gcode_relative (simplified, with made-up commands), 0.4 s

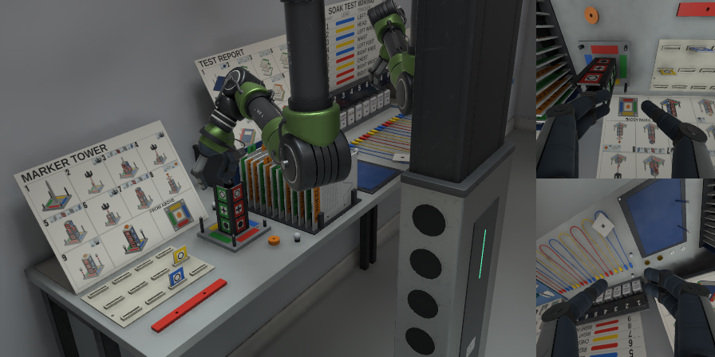R 329 -517 263, 29 -11 -95, 34 94 0, 50, tips 0 -34 145, 12 33 146, -12 33 146. L 412 146 179, 26 -4 -96, 9 100 -2, 42, tips 0 30 145, 12 -29 147, -12 -29 147. Base. Camera -462 914 715, 61 -67 -43, -76 -65 -6

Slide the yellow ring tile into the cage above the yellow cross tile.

T1 G91 G1 X0.0 Y0.0 Z0.0 A0.0 B0.0 C0.0 S49.4
T2 G91 G1 X20.6 Y79.1 Z-67.2 A-2.3 B0.7 C10.4 S41.7
